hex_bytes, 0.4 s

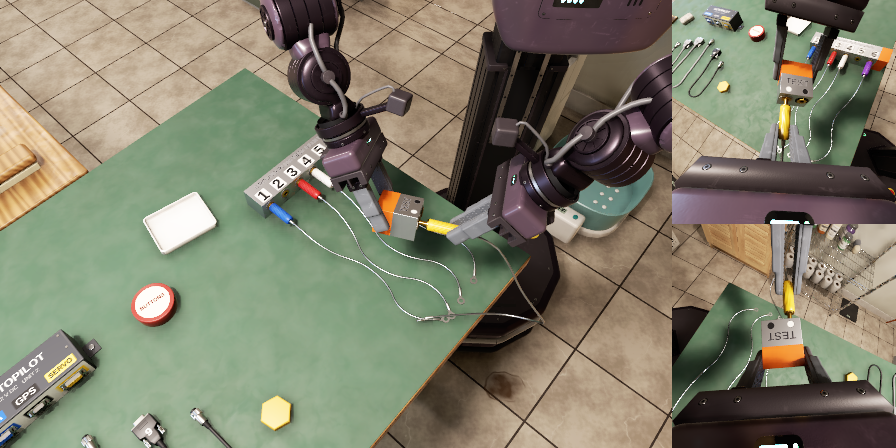R 44 584 409, 40 81 -43, -29 -33 -90, 50. L 141 571 367, -62 78 5, 32 19 93, 14. Camera 757, -4 83 55, 100 4 0

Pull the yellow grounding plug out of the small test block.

8087FF7F98277FF80AA368078008058287EB818FF6
